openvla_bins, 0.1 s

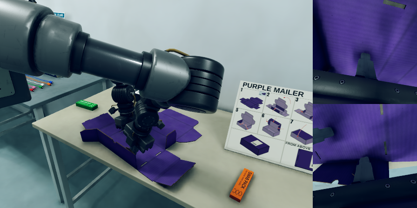R -90 188 795, -28 77 58, 69 58 -44, 0. L -101 155 908, 16 94 29, 69 -32 65, 0. Base. Camera 567, 2 -89 -45

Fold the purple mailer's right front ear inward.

137 130 131 130 131 126 1 128 128 128 128 128 128 1 128 128 128
